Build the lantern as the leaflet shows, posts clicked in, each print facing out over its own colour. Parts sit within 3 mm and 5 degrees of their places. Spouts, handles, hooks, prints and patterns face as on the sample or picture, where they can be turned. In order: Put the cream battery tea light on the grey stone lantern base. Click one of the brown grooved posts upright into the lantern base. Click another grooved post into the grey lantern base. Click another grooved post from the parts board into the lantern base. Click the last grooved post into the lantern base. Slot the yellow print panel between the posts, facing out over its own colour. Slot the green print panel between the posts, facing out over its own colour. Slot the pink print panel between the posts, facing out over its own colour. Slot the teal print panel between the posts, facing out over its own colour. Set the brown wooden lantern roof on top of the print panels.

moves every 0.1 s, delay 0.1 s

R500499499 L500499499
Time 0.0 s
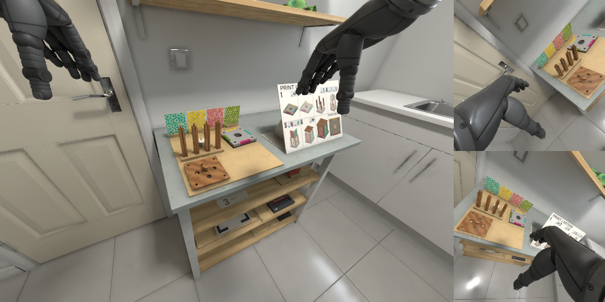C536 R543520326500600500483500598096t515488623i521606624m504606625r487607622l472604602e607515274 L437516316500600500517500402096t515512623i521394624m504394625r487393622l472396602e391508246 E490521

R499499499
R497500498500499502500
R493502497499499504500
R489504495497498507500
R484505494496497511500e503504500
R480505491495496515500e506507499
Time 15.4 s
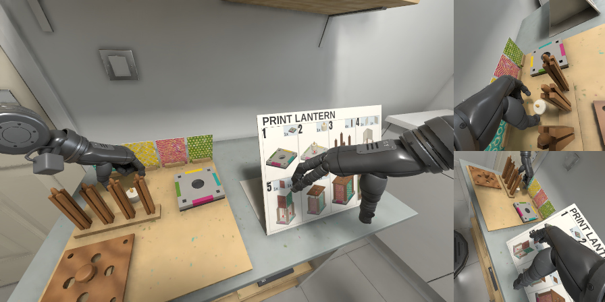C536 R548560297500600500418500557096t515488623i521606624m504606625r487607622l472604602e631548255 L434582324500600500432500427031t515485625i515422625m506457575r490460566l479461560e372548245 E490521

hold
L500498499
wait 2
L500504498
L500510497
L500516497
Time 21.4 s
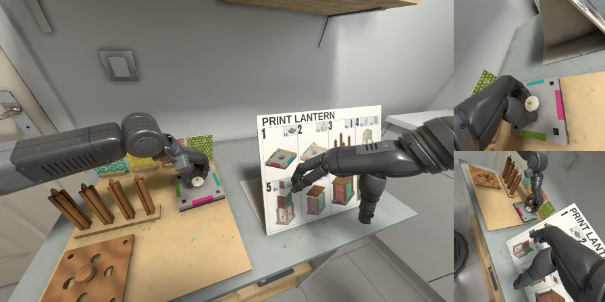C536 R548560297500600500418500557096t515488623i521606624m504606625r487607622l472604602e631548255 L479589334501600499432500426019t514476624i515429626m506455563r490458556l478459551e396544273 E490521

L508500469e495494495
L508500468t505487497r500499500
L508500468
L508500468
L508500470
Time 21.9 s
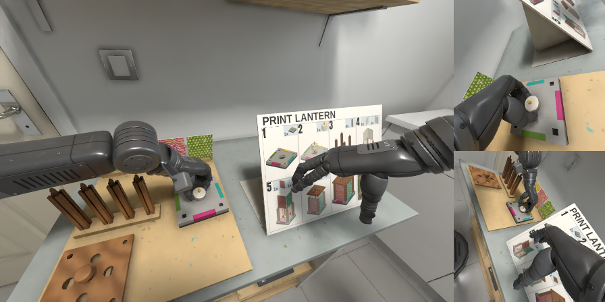C536 R548560296500600500418500557096t515488623i521606624m504606625r487607622l472604602e631548255 L482588321501600499433500426019t514476624i515429626m506455563r490457556l478459551e393541270 E490521

L507500472
L506500476
L504500481
L502500490
L500500497
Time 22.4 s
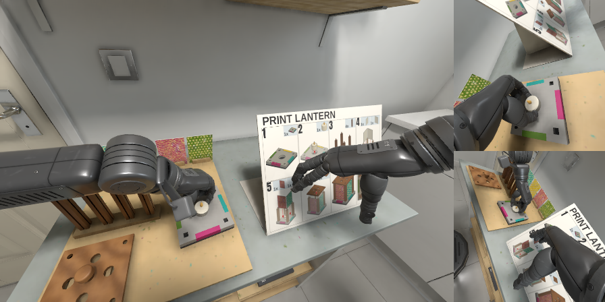C536 R548560296500600500418500557096t515488623i521606624m504606625r487607622l472604602e631548255 L485588310501600499432500426019t515476624i515429626m506455563r490457556l478459551e392540269 E490521

hold
hold
hold
R505496500 Lt501493499i501508499
R511491501 Lt499500500i499500500
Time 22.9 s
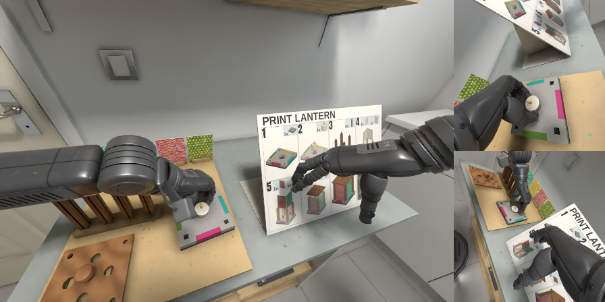C536 R548560296500600500418500557096t515488623i521606624m504606625r487607622l472604602e631548255 L485589310501600499432499426019t516476624i515429626m506455563r490457556l478459551e392540269 E490521

R520485502 Lt500501500i500499500
R526481503 Lt500501500i500498500
R530479504 Lt501502500i501498500
R529480505 L499498499t500503500i500498500
R523484503 L499491499t500506500i500496500m500501504r500502503l500501501e500493498
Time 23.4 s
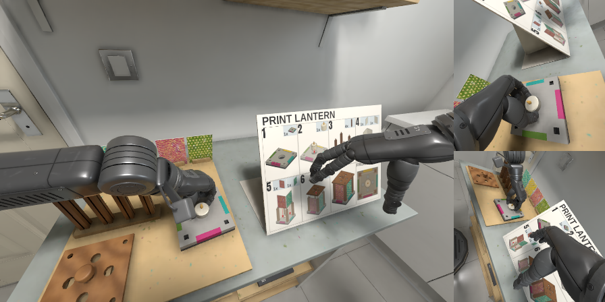C536 R558553298500600500418500558096t515488623i521606624m504606625r487607622l472604602e632550252 L485589310501600498432499426023t515478624i515426626m506455563r490457556l478459551e392540270 E490521

R515488502 L499482499t500496500i500504500m500502512r500503510l501502508e500489497
R507493500 L498474499i500506500l501502508e501485496
R502497499 L497471499500498500500i500507500
L493472500500494500500i500504499m500500501
L487476499500489500500t500493498i501508498m500500498r500500499l500500499
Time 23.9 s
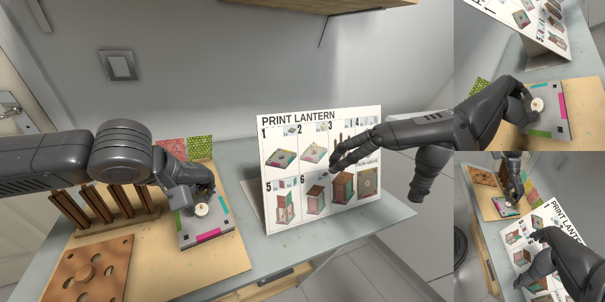C536 R566549300500600500418500557096t515488623i521606624m504606625r487607622l472604602e632550251 L485581310501600498433499426018t515476624i515430626m506457574r490460566l479461559e392535268 E490521

L481481499500485500500t500499500i500503500m500499500r500499500l500500501
L477482499500481500500t500495499i500506499m500500499r500500499l500500499
L475482499500479500500t501491498i501510498m500500497r500500497l501500497
L475481499501479501500t500502501i500497501m500500501r500500501l500500501
L475481499501479501500i499493501l500500502
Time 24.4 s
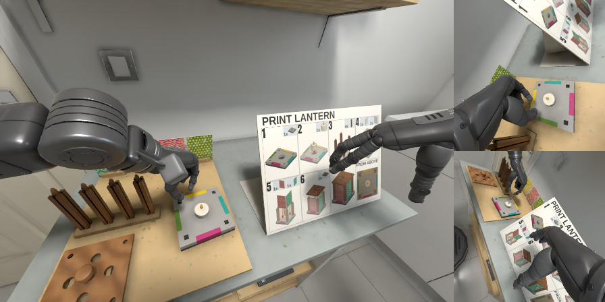C536 R566548300500600500418500557096t515488623i521606624m504606625r487607622l472604602e632550251 L476571310501600498454499411006t516469623i516439624m507457572r490460565l479461558e389529263 E490521

L475482499500479501500r500500502l500500502e497483486
L475483499500479501500
L474483499500479501500t500501500
L474483499500479500500
L475484499500479500500
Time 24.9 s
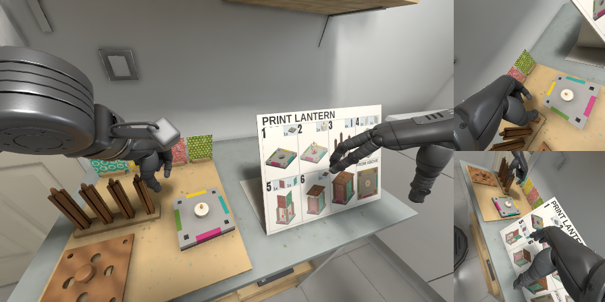C536 R566548300500600500418500557096t515488623i521606624m504606625r487607622l472604602e632550251 L465563310500600499485499401014t515474625i515433625m507456574r490460566l479461560e387522256 E490521

L475484500500479501500
L476486499500480501500
L480491499500483501500
L485498499500487501500
L491506499500492501500
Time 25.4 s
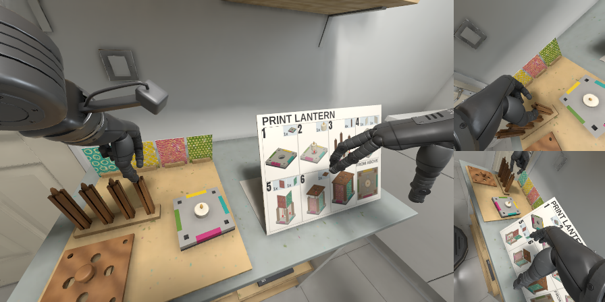C536 R566548300500600500418500557096t515488623i521606624m504606625r487607622l472604602e632550251 L453556310500600500522500402015t515474625i515433625m507456574r490460566l479461560e386518252 E490521

L495512499
L498510499
L499505499
hold
hold
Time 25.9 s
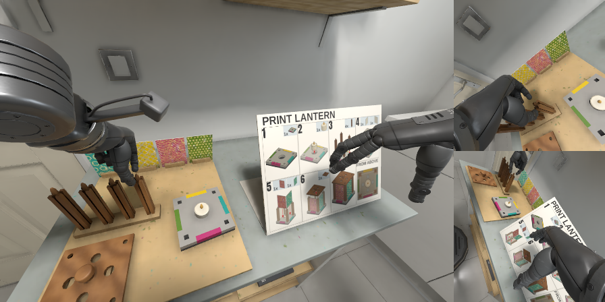C536 R566548300500600500418500557096t515488623i521606624m504606625r487607622l472604602e632550251 L450560311499600500529500404015t515474625i515433625m507456574r490460566l479461560e386519252 E490521

hold
L499506499501500499500e498500498
L499512498t500496500i500501501
L498516498t500494500i500504501
L499515498t500494500i500505500
L499510499t500495500i501507500
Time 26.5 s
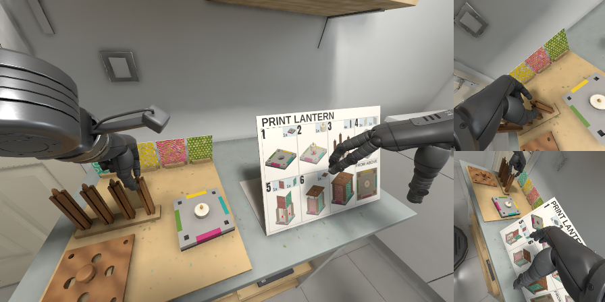C536 R566549300500600500418500557096t515488623i521606624m504606625r487607622l472604602e632550251 L450564311500600500529500404011t515471625i515433626m507456574r490460566l479461560e385521252 E490521

Lt500495500i501507500
Lt500494498i501506498
Lt502481493i503518493m500500498r500500497l500500498
Lt503469486i505529485m500500497l501500497
Lt504466484i506532483m500500497r500500497
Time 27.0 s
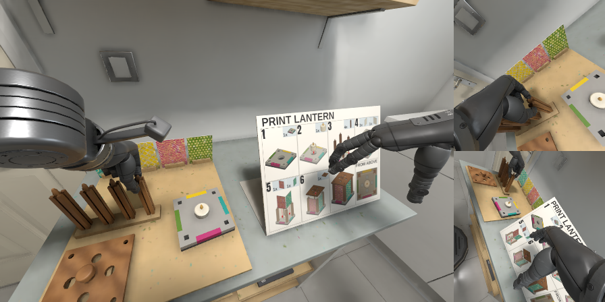C536 R566549300500600500418500557096t515488623i521606624m504606625r487607622l472604602e632550251 L450567311500600500529500404004t515467624i516439626m507456574r490460566l479461559e385522253 E490521

Li506533483m500500497r500500497l501499497
L500498499m500500497r500500497
L500494499t505466484m500500497r500500497l500500498
L499489499m500500497r500500497l500500498
L499484499
